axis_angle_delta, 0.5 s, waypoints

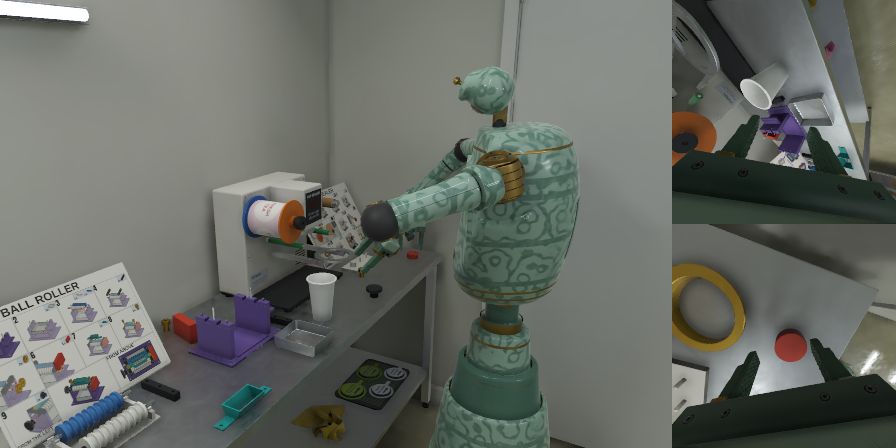R 341 -565 805, 1 0 -100, -96 -27 -1, 71. L 408 119 988, 64 -1 -77, -43 83 -36, 66. Base. Camera 120 1532 1520, 24 -93 -28, -97 -25 -1

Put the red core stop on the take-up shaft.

right position: -1.0 0.3 -1.6; rotation: -0.75 -0.10 -0.65 0.6; gripper: 6.2
left position: 0.0 0.0 0.0
base: 0.0 0.0 0.0
